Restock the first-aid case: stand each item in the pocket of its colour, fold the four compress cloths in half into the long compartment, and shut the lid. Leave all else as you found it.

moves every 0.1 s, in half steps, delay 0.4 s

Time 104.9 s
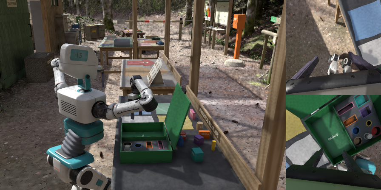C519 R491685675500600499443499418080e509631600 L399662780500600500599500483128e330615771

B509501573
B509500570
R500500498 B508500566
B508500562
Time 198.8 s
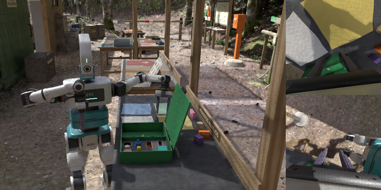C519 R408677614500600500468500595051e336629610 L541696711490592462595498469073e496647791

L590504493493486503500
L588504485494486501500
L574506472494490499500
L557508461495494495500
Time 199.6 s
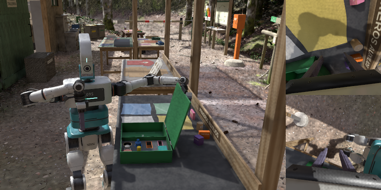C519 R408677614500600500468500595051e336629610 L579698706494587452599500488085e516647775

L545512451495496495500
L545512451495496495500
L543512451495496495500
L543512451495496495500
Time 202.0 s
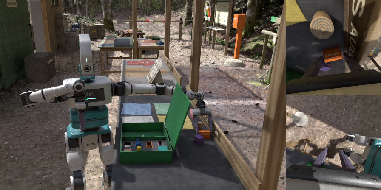C519 R408677614500600500468500595051e336629610 L611714666507581442599490497085e536652731

hold
hold
hold
hold
L500500500500500500497
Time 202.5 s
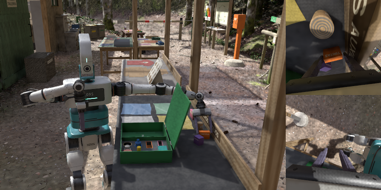C519 R408677614500600500468500595051e336629610 L611714666507581442599489497085e536652732

hold
L500500500500500500497
hold
L500500500500500500497
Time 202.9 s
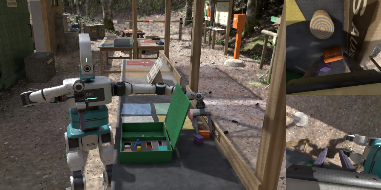C519 R408677614500600500468500595051e336629610 L611714666508581442599489497082e536652732

hold
hold
hold
hold
L495482503
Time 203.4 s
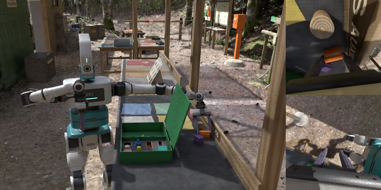C519 R408677614500600500468500595051e336629610 L611714666508581442599489497076e536652732

L488464510
L471458527
L450464540
L437470550500500502500
L430472555e461498599
L429476559e454500591
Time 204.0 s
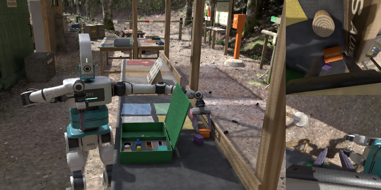C519 R408677614500600500468500595051e336629610 L610711667508581442599489497076e536651735

L431478561500504502500e452500581
L434480566500516502500e457498564
L435482572500526502500e461502552
L436484574500532502500e464506543
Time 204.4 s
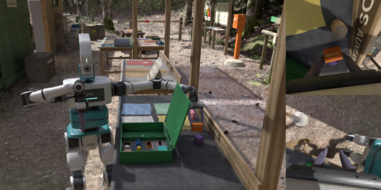C519 R408677614500600500468500595051e336629610 L597703677508581442599489498076e529649757

L438486575500534502500e465506537
L435486572500534502500e466504535
L430484567500532502500e466504533
L420484543500526502500
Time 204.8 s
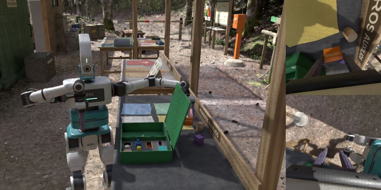C519 R408677614500600500468500595051e336629610 L583699692502581442599489489076e519649773

L409486519500520500500
L404486502502518500500
L404486494502516502500
L404488492500516502500e459506523
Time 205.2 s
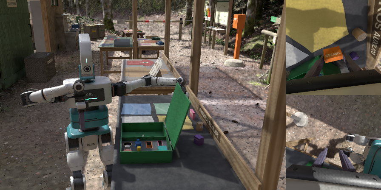C519 R408677614500600500468500595051e336629610 L569696708489581443593489466076e510650781

L404488492500514502500e459510523
L404486490500514502500e462510520
L407486486500514502500e467504515
L421488466498506502500
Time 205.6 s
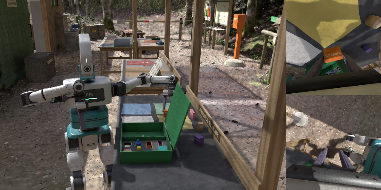C519 R408677614500600500468500595051e336629610 L548693710482582446588489454076e500650789

L439492443498496502500
L465496421500484502500
L485498408500476502500
L494500404500474502500
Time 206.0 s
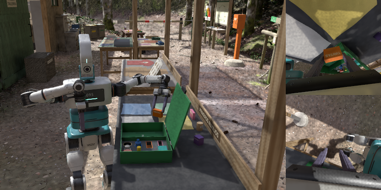C519 R408677614500600500468500595051e336629610 L527690707476582448583489445076e491652794

L499500402498474502500e561476462
L499500402498472500500e564478456
L498500404498472500500e568478447
L498500404498472500500e574482434
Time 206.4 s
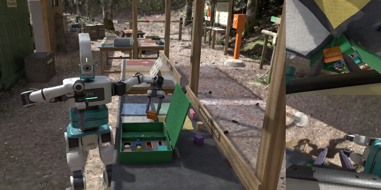C519 R408677614500600500468500595051e336628610 L518689692481582446588489454076e494648792

L498500404498472500500
L500502417498470500500
L501504433500468500500
L502504452500466500500
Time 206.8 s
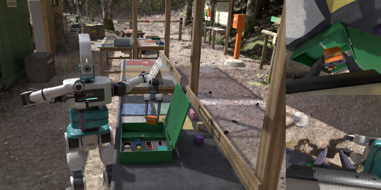C519 R408677614500600500468500595051e336629610 L517689671492582443596490472076e508643782

L503504462498464500500
L501504468498462500500
L501506468500462500500
L503506468500464500500
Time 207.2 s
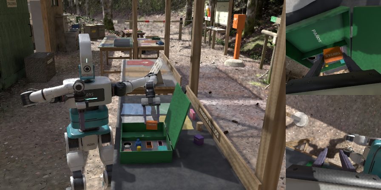C519 R408677614500600500468500595051e336629610 L517690653505582443599489494076e523642766

L503506470500464500500
L501506472500464500500
L501506470500464500500
L501506470500462500500
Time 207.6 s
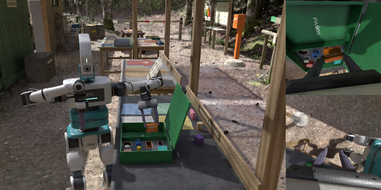C519 R408677614500600500468500595051e336629610 L517691645521582447597489521076e532646750

L499506471500462500500
L499504471500464498500
L501506472500464498500e489512413
L499508473500464500500e487500425
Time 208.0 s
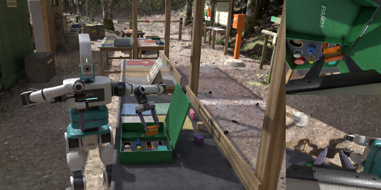C519 R408677614500600500468500595051e336629610 L518692639534582454588489547076e536654730

L496508477498464500500e484494430
L494508487500464500500e484488440
L495506495500466500500e484470451
L494506497500466500500e489450459
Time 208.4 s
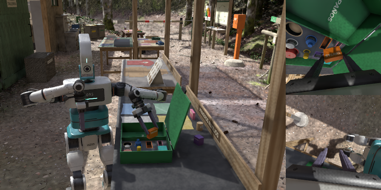C519 R408677614500600500468500595051e336629610 L517694632546582466571489570076e535659709

Re500506500 L496508499500464500500e484450461
L494506501500464500500e482456462
L491506503500464500500e480464462
L491508503500464500500e481468466
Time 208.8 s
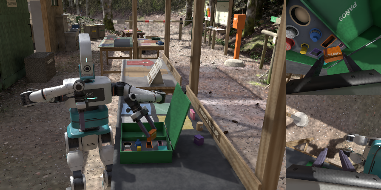C519 R408677614500600500468500595051e336628610 L516695629554582480549489586076e531655695

L494508501500464500500e478468466
L494510501500466500500e479476470
L491514503500470500500e482488475
L494526501500482500500e487492482
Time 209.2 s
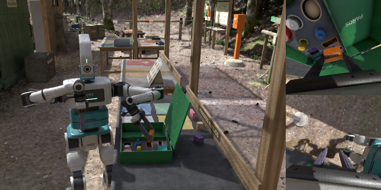C519 R408677614500600500468500595051e336629610 L515697629558582496524488596076e527646687

L496536499e493496491
L498524500e498498498
L498508500e500500500
Le502500502
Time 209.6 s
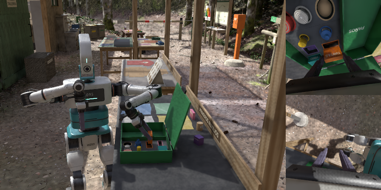C519 R408677614500600500468500595051e336629610 L514699629557581511498488599076e523640680

L500500500
hold
L500504502498498500500e498492500
L497508504e498490500
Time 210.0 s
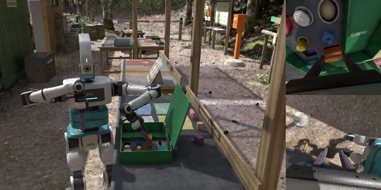C519 R408677614500600500468500595051e336629610 L513704629557581512496488599076e522640679

L498510502e498492500
L500510500e496492497
L500510500e496490497
L500510500e496490497
L500510500e496492497
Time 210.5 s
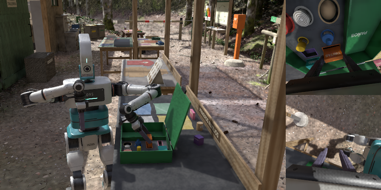C519 R408677614500600500468500595051e336629610 L513705630557581512495489599076e522639679

L500510500e496494497
L500508500e494488497
L500508500e494488497
L500510500e496492497
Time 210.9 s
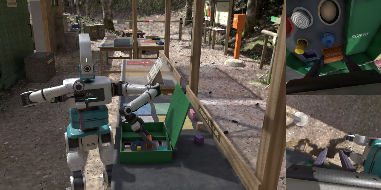C519 R408677614500600500468500595051e336629610 L513708630557581512495489599076e521637678

L500510500e496494497
L500510500
L500510500
L500510500
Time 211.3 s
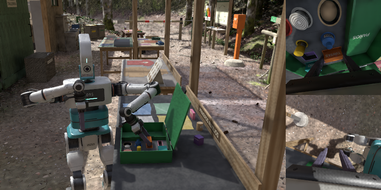C519 R408677614500600500468500595051e336629610 L513710630557581512495489599076e520635678

L500510500
hold
L500500500
hold
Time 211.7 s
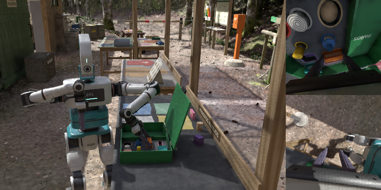C519 R408677614500600500468500595051e336629610 L513712630557581512495489599076e520634677

hold
hold
hold
hold
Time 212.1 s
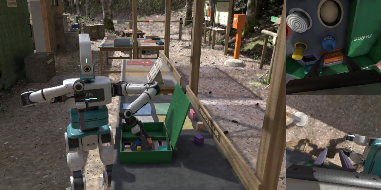C519 R408677614500600500468500595051e336629610 L513712630557581512495489599076e520635677

L500500500500500500505
hold
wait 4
L500476500
L500454500
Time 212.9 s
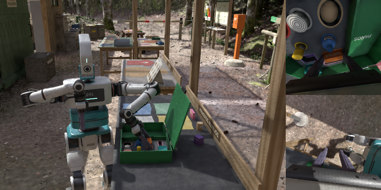C519 R408677614500600500468500595051e336629610 L513712630557581512495489599081e520635677

L502446502e498464512
L505450505500502500500e497458516
L506466503498516502500e506468525
L506484501497528504500
L508494499495534503500
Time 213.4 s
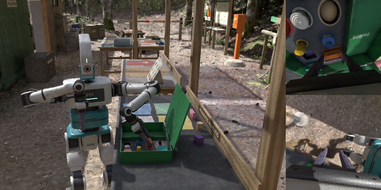C519 R408677614500600500468500595051e336629610 L513707630557581512495489599081e520633678

L508496499495534503500
L508498501495534503500
L508498501495534503500
L508498503495534503500
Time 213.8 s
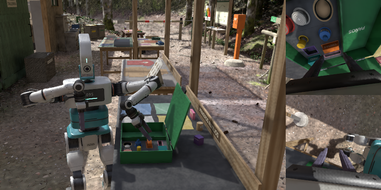C519 R408677614500600500468500595051e336629610 L514700630557582504506490599081e522626684

L507498505495534503500
L505496505495534503500
L503496505495534503497
L504496511498534502497
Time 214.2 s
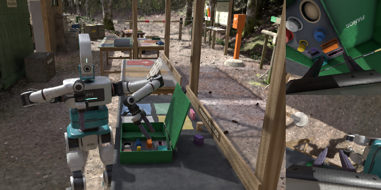C519 R408677614500600500468500595051e336629610 L516699630553584486532495594081e528627695

L505496517500534502500
L504496521500536502500
L502496523502536500497
L502496525502534500500
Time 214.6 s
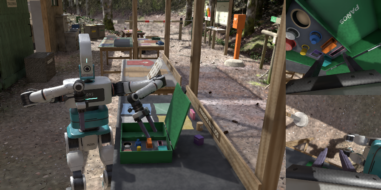C519 R408677614500600500468500595051e336629610 L517698631545584470556499583081e533632709

L501498527502534500497
L501496529502536500500
L501496527502536500500
L501496527502534500500
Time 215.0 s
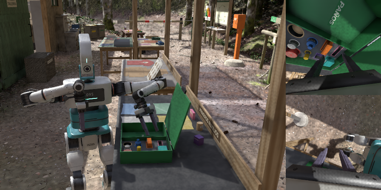C519 R408677614500600500468500595051e336629610 L518697636535584459576500565075e536639726

L500496526502534500497
L499496528502536500500
L501496529502536500497
L501498529502536500500e481538537
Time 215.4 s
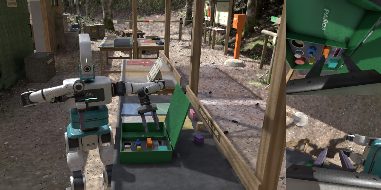C519 R408677614500600500468500595051e336629610 L518697642523585453591499542072e534648741

L501498529504534501497e485534530
L501498531504534501500
L500498535502534500500
L505500556502530500500
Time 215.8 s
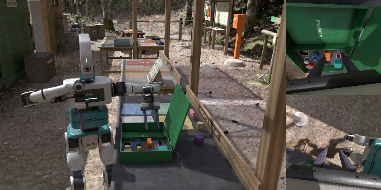C519 R408677614500600500468500595051e336629610 L518696648509586449599499517066e530656753

L509500579502526500500e459550548
L509500591500522500500e449558550
L508502593500522500500e445554545
L508504593502522500500e449542538
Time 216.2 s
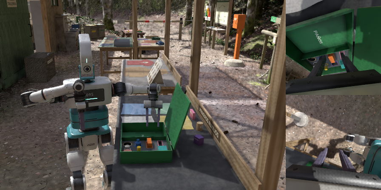C519 R408677614500600500468500595051e336629610 L518695655495586450600500491063e526663759

L511504591502522500500e452522541
L510504593502522498500e451496550
L510504595502522498500e450472556
L512502593502522500500e452456555
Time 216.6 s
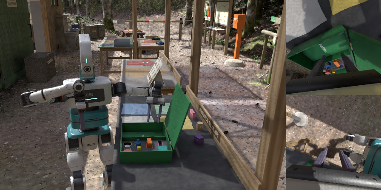C519 R408677614500600500468500595051e336629610 L520695673486586451596500473063e516675770

L520502587502520500500e460448546
L546504563500508500500e479452529
L573504537496494501500
L589504513493486503500
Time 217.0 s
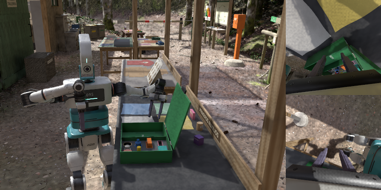C519 R408677614500600500468500595051e336629610 L522696694479586454590500457063e504676781

L593504502496482501500
L594504496496480501500e534494478
L594504496494480501500e537500472
L596506496494480501500
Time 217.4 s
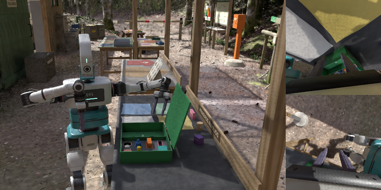C519 R408677614500600500468500595051e336629610 L532696708475585454588500452063e499667787

L596506496494480501500
L594504496494482501500
L590504495494482501500
L556502495
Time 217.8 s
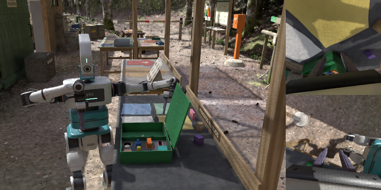C519 R408677614500600500468500595051e336629610 L552697708479582447593500464063e506665782

L519502497500494500500
L502500498
hold
L503502496500498498500
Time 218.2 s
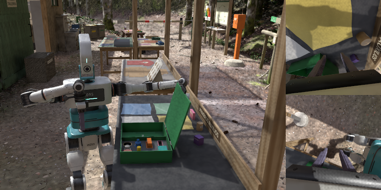C519 R408677614500600500468500595051e336629610 L573698707485579440597500477063e515662775

L515506474496490499500e503510494
L527508450494482499500e508510489
L533510439492478499500e508508489
L533510439490478498500e506508491
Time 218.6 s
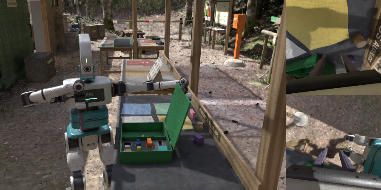C519 R408677614500600500468500595051e336629610 L575698707487579440598501479063e516662774

L533510441490478498500e508506489
L535510441492476499500e508504489
L535510441492476499500
L533510441490476498500
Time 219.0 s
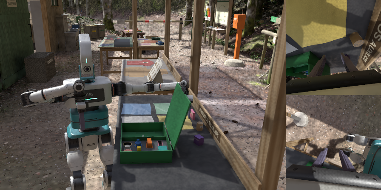C519 R408677614500600500468500595051e336629610 L580700698494577436600499490063e517663773

L533510441490476498500
L532508443490478498500
L526506444492480499500
L520504445494480499500e516494480
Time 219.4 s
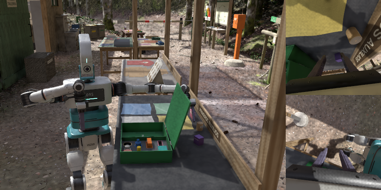C519 R408677614500600500468500595051e336629610 L587702685506572431600499508063e519664770

L515502446496482499500e513490482
L511500447498482498500e516484480
L509500447498484498500e516482478
L507498446496484499500e517488474
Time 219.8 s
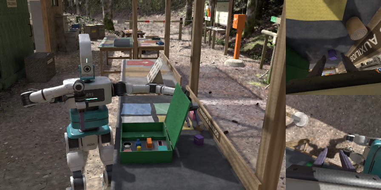C519 R408677614500600500468500595051e336629610 L594704672518567428597499524063e522662766

L509500449498484500500
L508498451498484498500
L503500470498490500500
L500498490
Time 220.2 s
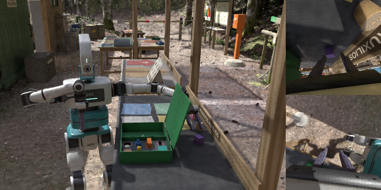C519 R408677614500600500468500595051e336629610 L597704660529566430593499537063e526659762

hold
hold
L497514493
L496528487
